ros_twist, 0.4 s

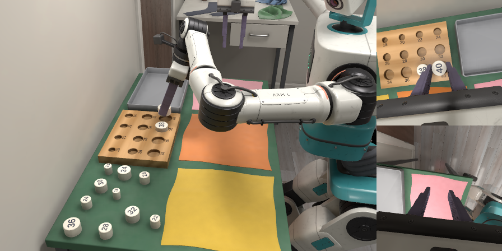R 414 -236 998, -1 9 -100, -98 -18 0, 50. L 544 143 917, 33 6 -94, 18 -98 0, 39. Base. Camera 200 1015 1468, 25 -80 -55, -95 -30 0

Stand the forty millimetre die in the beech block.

right_twist: {linear: {x: 0.000, y: 0.000, z: 0.000}, angular: {x: 0.00, y: 0.00, z: 0.00}}
right_gripper: {position: 0.050}
left_twist: {linear: {x: 0.002, y: -0.017, z: -0.041}, angular: {x: 0.00, y: 0.00, z: 0.00}}
left_gripper: {position: 0.034}
cmd_vel: {linear: {x: 0.000, y: 0.000}, angular: {z: 0.000}}
